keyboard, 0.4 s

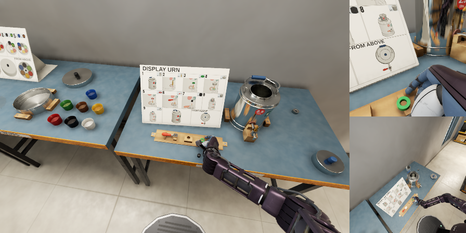R 137 655 375, -41 72 56, 81 0 59, 30, tips 12 8 105, 13 65 105, 5 37 63, -8 33 55, -18 33 50. Base. Camera 672, 0 78 63, 100 0 0

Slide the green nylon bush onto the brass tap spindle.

> x10 thumb 0 5 0 index 0 -7 0
